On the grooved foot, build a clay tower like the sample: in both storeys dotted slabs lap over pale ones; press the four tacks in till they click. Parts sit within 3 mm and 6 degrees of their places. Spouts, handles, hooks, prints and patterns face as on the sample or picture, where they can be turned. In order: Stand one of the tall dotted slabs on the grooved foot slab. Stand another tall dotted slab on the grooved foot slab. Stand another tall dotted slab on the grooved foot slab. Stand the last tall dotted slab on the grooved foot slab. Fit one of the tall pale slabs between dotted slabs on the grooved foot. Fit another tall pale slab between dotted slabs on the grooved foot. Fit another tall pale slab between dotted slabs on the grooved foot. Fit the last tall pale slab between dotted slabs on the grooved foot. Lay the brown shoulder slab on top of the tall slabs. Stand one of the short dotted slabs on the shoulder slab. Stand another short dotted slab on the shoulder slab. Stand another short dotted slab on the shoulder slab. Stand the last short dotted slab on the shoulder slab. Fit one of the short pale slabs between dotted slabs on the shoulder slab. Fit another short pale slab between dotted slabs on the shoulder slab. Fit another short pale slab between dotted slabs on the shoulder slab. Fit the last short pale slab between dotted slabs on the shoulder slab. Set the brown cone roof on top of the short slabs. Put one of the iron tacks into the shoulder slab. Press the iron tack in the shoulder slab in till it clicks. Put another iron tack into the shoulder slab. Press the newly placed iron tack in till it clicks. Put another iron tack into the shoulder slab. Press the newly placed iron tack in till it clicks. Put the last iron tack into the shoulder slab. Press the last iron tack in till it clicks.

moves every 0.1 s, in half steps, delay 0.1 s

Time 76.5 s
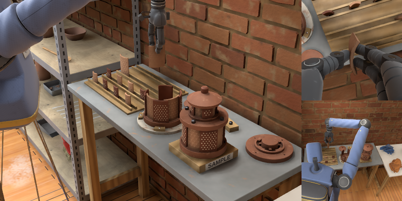C527 R500658676496600504467495594003t500486677i515512678m485513678e483539568

R517476424496430500500e474464458
R517478424496428500500e472464461
R517478426498428500500e472464465
R519482426498428500500e470464465
R517484424496428500500e471466469
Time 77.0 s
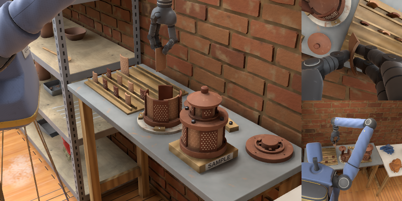C527 R505652655494600500417495555003t500486677i515512678m485513678e476528555

R517486426496430498500e469468469
R517486426498430498500e469468467
R517492426498428498500e484488457
R517496426498428498500e498510444
R515506430498436498500e514534438
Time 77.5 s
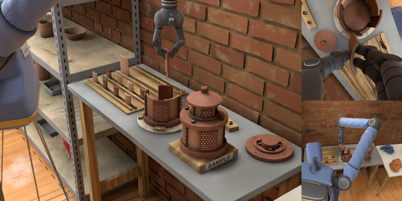C527 R510649635497600495400497492003t500486677i515512678m485513678e468521545

R514512440498444498500e511528447
R510520459498458498500
R502524478498474498500
R497516492
hold
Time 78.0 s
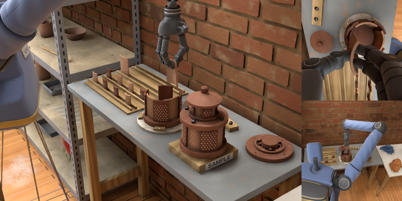C527 R514653620501600493414497449003t500486677i515512678m485513678e469526533

R498498500500500500500
hold
hold
R498518502e522530494
R498540504e539556488
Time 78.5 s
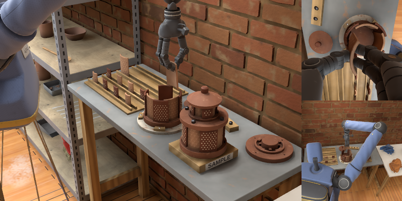C527 R514654620501600493414497448003t500486677i515512678m485513678e469526533

R500558504e544560494
R500562504e534546503
R500560504
R498552504
R500540504
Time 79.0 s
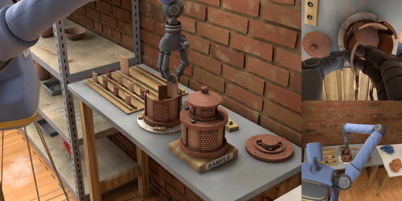C527 R514669620500600493414497448003t500486677i515512678m485513678e478538532

R500534504
R500524504
R498518502
R498512502
R498506502
